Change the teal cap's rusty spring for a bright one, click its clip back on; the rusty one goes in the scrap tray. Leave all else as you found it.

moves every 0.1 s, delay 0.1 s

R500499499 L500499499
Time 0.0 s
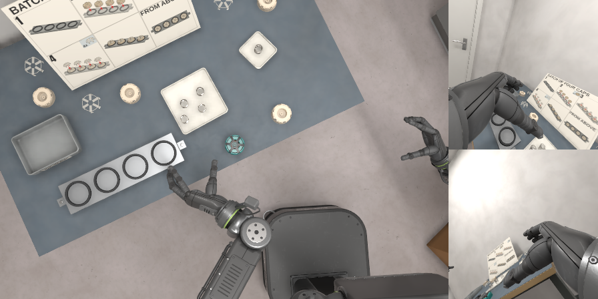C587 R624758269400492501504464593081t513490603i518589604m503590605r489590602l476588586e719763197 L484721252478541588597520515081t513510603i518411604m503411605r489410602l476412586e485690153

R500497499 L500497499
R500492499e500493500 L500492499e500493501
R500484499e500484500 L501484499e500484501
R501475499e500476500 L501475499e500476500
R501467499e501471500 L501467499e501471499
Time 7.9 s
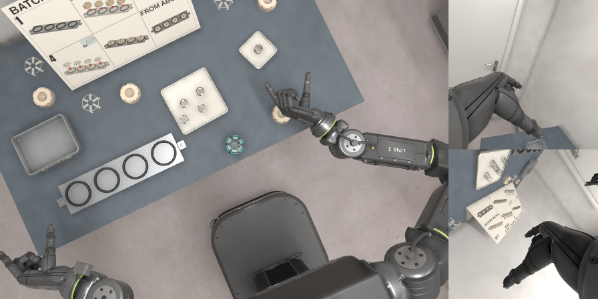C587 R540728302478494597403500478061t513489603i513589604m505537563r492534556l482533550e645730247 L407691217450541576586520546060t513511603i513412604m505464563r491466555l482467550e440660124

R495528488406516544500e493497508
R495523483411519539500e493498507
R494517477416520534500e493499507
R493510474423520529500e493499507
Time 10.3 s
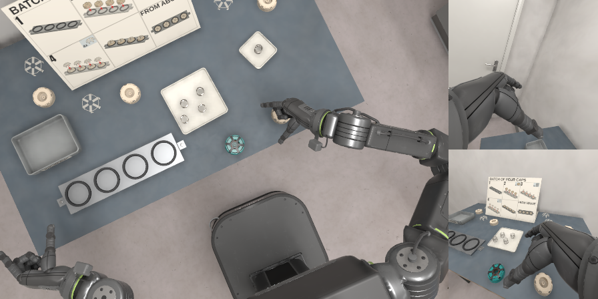C587 R532743280442576472457500590061t513489603i513589604m505537563r492534556l482533550e639729253 L407691217450541576586520546060t513511603i513412604m505464563r491466555l482467550e440660124

L504517503502502487500e496505500
L508526506503503481500e494508500
L513535509504504474500e493510501
R501500499 L519542512506505467500e491514501
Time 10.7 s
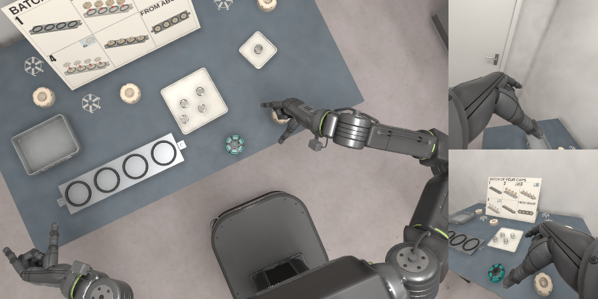C587 R532743280442576472457500590061t513489603i513589604m505537563r492534556l482533550e639729253 L408696218455545577589510545060t513511603i513412604m505464563r491466555l482467550e439662124

L527546515508505460500e489518501
L537547518511506453500e489519501
L547545522513506447500e488522502
L557538526517505440500e487526503
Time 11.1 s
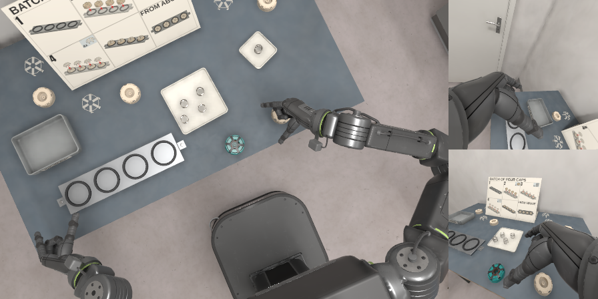C587 R533743280442576472457500590061t513489603i513589604m505537563r492534556l482533550e639729252 L416710223479553582587472540060t513511603i513412604m505464563r491466555l482467550e436667124

L566527531520503435500e486527505
L571512534522501430500e485530506
L572495537525498425500e485533507
L567477538526495421500e486534509
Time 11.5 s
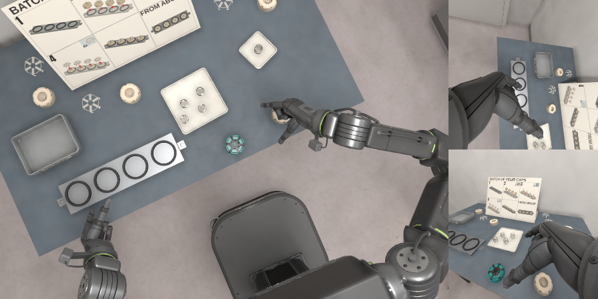C587 R533743280442576473457500590061t513489603i513589604m505537563r492534556l482533550e640729252 L435720232513539591551418527060t513511603i513412604m505464563r491466555l482467550e432675126

L557460539527490417500e486537510
R501499499 L540448539525485415500e486539512
L520441538523481412500e487540516
L498442537519477411500e488540519
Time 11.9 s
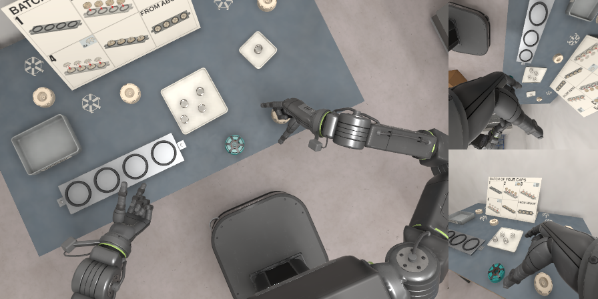C587 R533743280442576472457500590061t513489603i513589604m505537563r492534556l482533550e640729252 L455710244520496598467406503060t513511603i513412604m505464563r491466555l482467550e427685129

L479451535514474410500
L463466533507471411500
L454487531500470412500
L452509528493471414500e494540526
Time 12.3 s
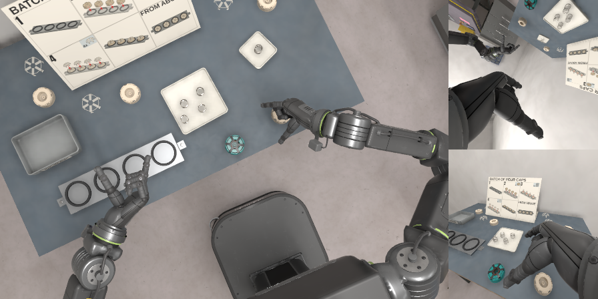C587 R533743280442576473457500590061t513489603i513589604m505537563r492534556l482533550e640729252 L451693255479481596407473475060t513511603i513412604m505464563r491466555l482467550e424696134

L458530525486473416500e496540529
L470549520479475420500e497537527
L485563515473479424500e499535527
L504570509468484429500e501532529
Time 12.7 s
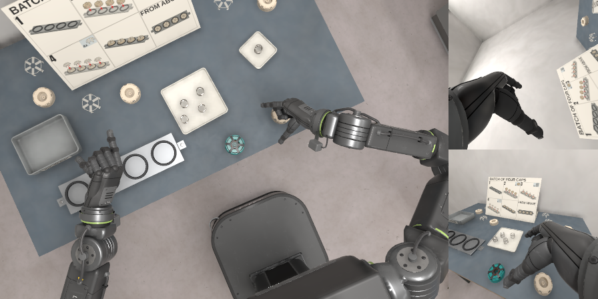C587 R533743280442576473457500590061t513489603i513589604m505537563r492534556l482533550e640729252 L436700263453527584430548446060t513511603i513412604m505464563r491466555l482467550e423708142

L521571504465489435500e501529526
L537566497463494441500e502525527
L548558491463499447500e503522526
L554547486464503453500e504521524
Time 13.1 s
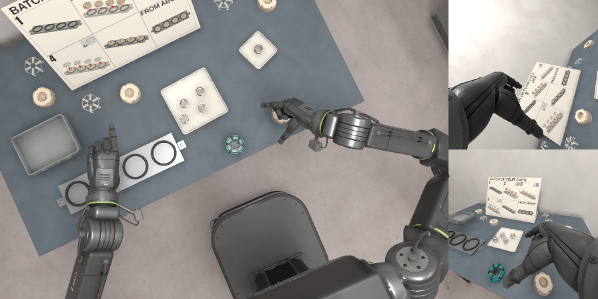C587 R533743280442576473457500590061t513489603i513589604m505537563r492534556l482533550e640729252 L440724265483579558481555419060t513511603i513412604m505464563r491466555l482467550e423717150

L556536483467506458500
L554526480469508464500
L550518480473509470500
L543511480477509475500
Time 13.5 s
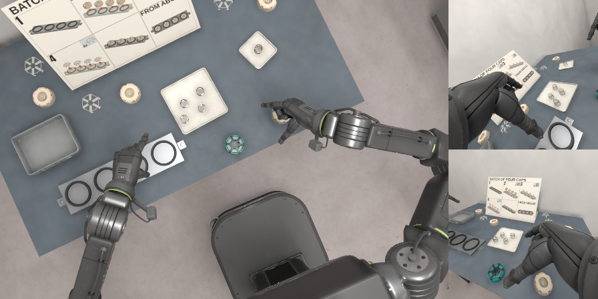C587 R533743280442576473457500590061t513489603i513589604m505537563r492534556l482533550e640729252 L457738259526593524497526403060t513511603i513412604m505464563r491466555l482467550e424723157

L535505483482508480500
L527502486486507485500
L518500490491505490500
L510500494495503495500
